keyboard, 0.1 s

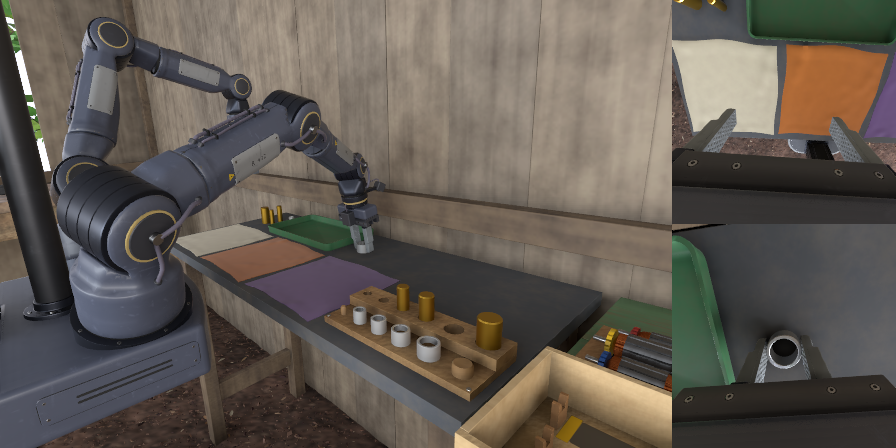R 56 342 1028, 14 99 10, 62 0 -79, 37. L -272 126 1151, 0 100 0, 62 0 -79, 110. Base. Camera 359, -2 26 97, 100 6 0

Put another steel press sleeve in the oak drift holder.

R> x5
